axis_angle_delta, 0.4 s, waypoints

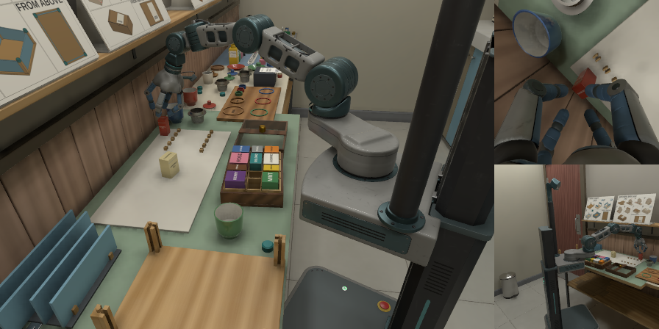R 823 -47 113, 37 15 -92, -45 90 -3, 46, tips 0 -33 158, 33 0 157, 0 33 157, -33 0 157. Base. Camera -85 760 600, 47 -70 -54, -84 -54 -2

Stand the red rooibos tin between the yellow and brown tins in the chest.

position: 0.1 0.2 -3.0; rotation: -0.35 0.94 -0.06 6.5; gripper: 4.6; thumb: 0.0 0.0 0.0; index: 0.1 0.0 0.0; middle: 0.0 0.0 0.0; ring: 0.0 0.0 0.0
base: 0.0 0.0 0.0
